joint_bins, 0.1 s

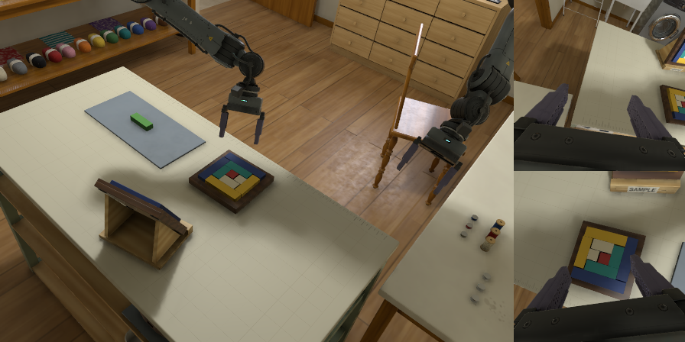R joints 42 37 -113 112 11 -70 -87, 312 -94 162, 51 6 -86, 10 -99 -1, 94. L joints -43 67 -1 108 -8 1 -120, 387 403 251, 68 -36 -64, -36 -92 13, 94. Torso joints 786. Base. Camera 1255 179 939, -72 -16 -68, -30 95 10

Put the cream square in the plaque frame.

140 123 107 131 149 127 123 255 127 129 129 129 128 128 129 255 127 128 128 128
